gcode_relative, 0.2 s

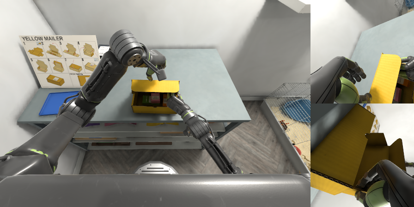R 484 -107 115, 98 -16 -10, 17 98 13, 0, tips 15 35 124, 21 47 124, 5 50 125, -12 58 120, -27 54 108. L 471 -3 251, 19 6 -98, -73 67 -10, 34, tips 15 -22 124, 21 -71 125, 4 -72 125, -12 -72 121, -28 -73 110. Base. Head 0 56. Camera 92 -3 606, 55 0 -83, 0 -100 0

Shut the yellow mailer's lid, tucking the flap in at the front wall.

T1 G91 G1 X-0.1 Y0.8 Z0.2
T2 G91 G1 X-0.4 Y0.6 Z-0.1 A0.0 B0.1 C0.2 S33.9
